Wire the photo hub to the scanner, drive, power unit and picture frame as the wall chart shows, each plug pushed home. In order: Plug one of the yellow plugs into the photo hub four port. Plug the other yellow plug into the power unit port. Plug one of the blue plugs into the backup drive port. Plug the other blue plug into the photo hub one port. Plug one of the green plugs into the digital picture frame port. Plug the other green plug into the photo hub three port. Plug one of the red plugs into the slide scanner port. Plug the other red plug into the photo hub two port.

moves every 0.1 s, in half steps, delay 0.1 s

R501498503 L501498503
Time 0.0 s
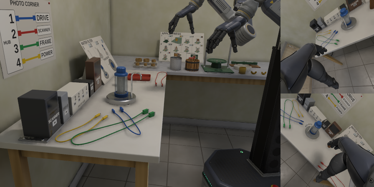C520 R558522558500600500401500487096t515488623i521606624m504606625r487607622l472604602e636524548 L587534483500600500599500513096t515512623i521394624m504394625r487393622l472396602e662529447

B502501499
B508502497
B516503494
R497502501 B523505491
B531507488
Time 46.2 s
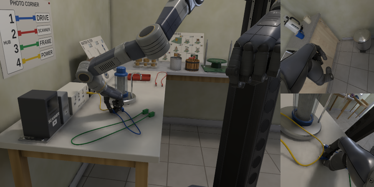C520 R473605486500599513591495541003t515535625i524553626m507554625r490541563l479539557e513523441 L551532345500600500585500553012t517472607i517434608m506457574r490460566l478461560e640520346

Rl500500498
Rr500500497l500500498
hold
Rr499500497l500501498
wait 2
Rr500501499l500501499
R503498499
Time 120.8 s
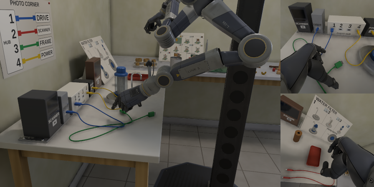C520 R523532611500600500407500536017t517524606i517570607m506544574r490540566l479539560e535529550 L489594472484581556596500528072t515512623i515395624m506456575r490460566l478461560e591526424

L504500472500498500500 B503491494
L505500474500498500500 B503491494
L507498477 B503492494
L505498481500498500500 B502494495
L504500484500498500500 B502495496
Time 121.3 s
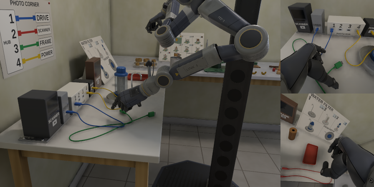C520 R526532618500600500408500539017t517524606i517570607m506544574r490540566l479539560e536529556 L489594472484581556596500527072t515512623i515395624m506456575r490460566l478461560e588520424

L503500486 B502495497
L502498488 B502496498
L503498493500498500500 B501498498
L502500494 B500499499
L503500497
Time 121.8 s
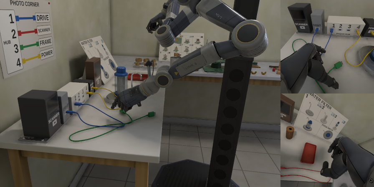C520 R527532621500600500408500540017t517524606i517570607m506544574r490540566l479539560e536529559 L489594472484581556596500528072t515512623i515395624m506456575r490460566l478461560e586517423

hold
hold
hold
L501504513491492496500t500497501i500503501e542546569
L498506523479482492500t500489501i500511501e567584634
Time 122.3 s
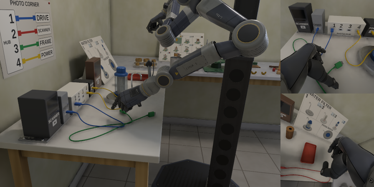C520 R527532621500600500408500540017t517524606i517570607m506544574r490540566l479539560e537529559 L489594472484581556596500528072t515512623i515395624m506456575r490460566l478461560e586517423

L493508525473478492500t500489501i500511501e549586653
L493518525472476489500t500489500i500513496e522572651
L491516518478480492500t500491495i500513488e503550617
L492506504487490495500t500489489i501514483e496522552
Lt501488483i502510487
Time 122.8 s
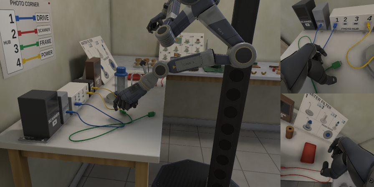C520 R527532622500600500408500540017t517524606i517570607m506544574r490540566l479539560e537529559 L487599478482592535589500546046t515496624i515415620m506456575r490460566l478461560e596537460

L503500499500500500500t501490487i501509494
Lt500492493i500503499
Lt500497498i500503500
Lt500496499i500501500
Lt501496499i501505499m500500499r500500499l500500499
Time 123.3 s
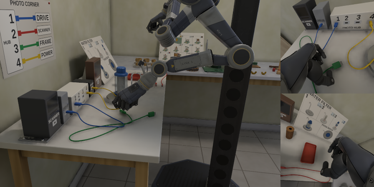C520 R527532621500600500408500540017t517524606i517570607m506544574r490540566l479539560e537529559 L487599477482593533588500547025t516481607i516427608m506456575r490460566l478461560e596537461

L497508507t500499500i500501500m500500499r500501500l501500500
L488528526500498500500t501494499i501507498m500500498r500500499l501500499
L486540533500496500500t500501500i500498500m500500501r500500501l500500501
L492540521t501500500m500500501
L500532504t500502500i499496501
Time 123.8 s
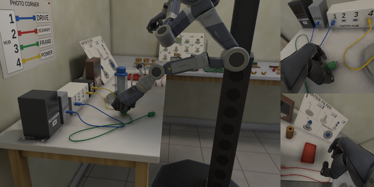C520 R527532621500600500408500540017t517524606i517570607m506544574r490540566l479539560e537529559 L484604482482593533588500548017t517476606i517432606m506456573r490460565l479461559e593540466

L503524499
L503516499
hold
hold
Lt500500501
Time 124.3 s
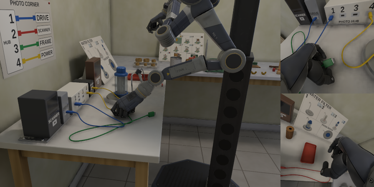C520 R527532621500600500408500540017t517524606i517570607m506544574r490540566l479539560e537529559 L484610482482593533588500548021t517478606i517428607m506456574r490460566l478461560e591542467

hold
Li500500501
hold
Lt500495501i500505501
Lt500495500
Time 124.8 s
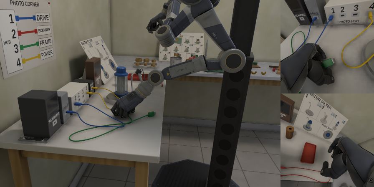C520 R527532621500600500408500540017t517524606i517570607m506544574r490540566l479539560e537529559 L484610482482593533588500548021t517478606i517428608m506456574r490460566l478461560e591542467

L503504499i500505500
Li501505500
Lt500498500i501505500
Lt500498500i501505500
Lt500497500i500505500
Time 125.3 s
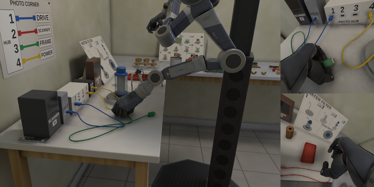C520 R527532622500600500408500540017t517524606i517570607m506544574r490540566l479539560e537529559 L484610482482593533588500548012t517473606i518436608m506456574r490460566l478461560e591542467

Lt500499500i500502499l501500499
Lt500496499i500505498m500500498r500500498l501500498
Lt500494498i501507497m500500497r500500497l501500497
Lt500494498m500500497r500500497
Lt500494498i501507497m500500497r500500497l501500497
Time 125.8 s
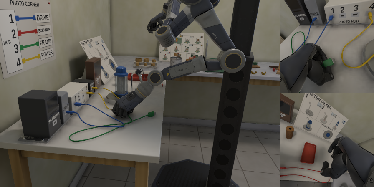C520 R527532622500600500408500540017t517524606i517570607m506544574r490540566l479539560e537529559 L484610482482593533588500548009t518471606i518438608m506456572r490460565l479461558e591542467

Lm500500497r500500497
Li501508497m500500497r500500497l500500498
Lm500500497r500500497l500500498
hold
Lm500500497r500499497l500499498
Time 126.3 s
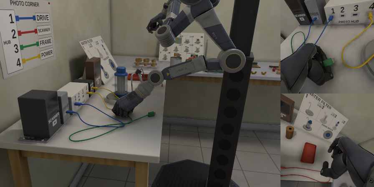C520 R527532622500600500408500540017t517524606i517570607m506544574r490540566l479539560e537529559 L484610482482593533588500548008t518470606i518438608m506456567r490460560l479461554e591542467

hold
Lm500500497l500499498
Lm500499498r499499499
L503500499
L503494499
L502476501t500496498i501508497r500499499l500499499
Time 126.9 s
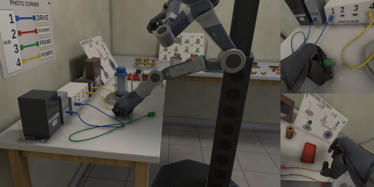C520 R527532622500600500408500540017t517524606i517570607m506544574r490540566l479539560e537529559 L484610482482593533588500548008t518469606i518438608m506455563r490459557l478459551e591542467

L496438505500496500500t500498499i501506497
L484412515500490500500t500500499i501505498m500500501r500499500l500500501
L460418532500478500500t500499499i501506497m500500502r500500502
L439432548502468501500t500498499e432544532
L429438552500464500500t500497499i502507496r500499500
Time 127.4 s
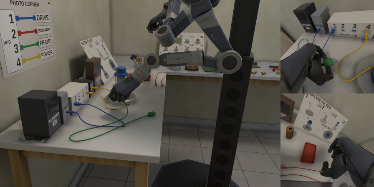C520 R527532621500600500408500540017t517524606i517570607m506544574r490540566l479539560e537529559 L478593487478593530581500559009t518470606i518437609m506455564r490458558l478459552e590543471

L429440552500464500500m500500499
L430442551500464500500t500496498i502508496r500499498l500499499
L431442553500464500500i501508496m500500498
L433440554500464500500
L441446548501468498500
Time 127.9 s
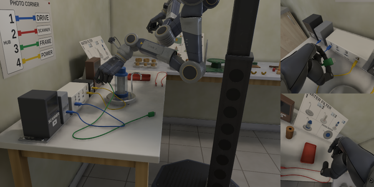C520 R527532621500600500408500540017t517524606i517570607m506544574r490540566l479539560e536529559 L457576502468592521556500583008t518469606i518438608m506455563r490457556l478458551e557555475

L469470527501482498500
L493490508
hold
Lt500499499i501506497
Lt499500500i500505498m500500501r500500501l501501501
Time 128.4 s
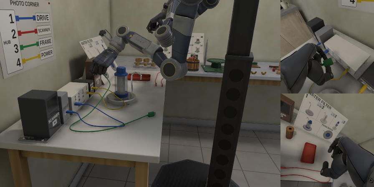C520 R527532621500600500408500540017t517524606i517570607m506544574r490540566l479539560e536529559 L451571507467593517547500589008t518469606i518438608m506455563r490457556l478458551e539554478

Lm500500502r500501502l501501502 B501498500
Lm500501503r500501502 B503488500
B507473500
B510461500
B512455500
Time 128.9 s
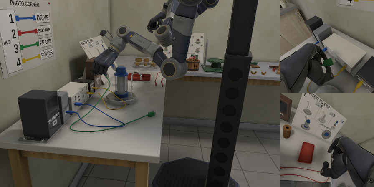C520 R528531628500600501408500540017t517524606i517570607m506544574r490540566l479539560e537529565 L451571513467593518547499588009t518470606i518438609m506456566r490458558l478459553e540554484

B511457500
B508467501
B504484501
hold
hold
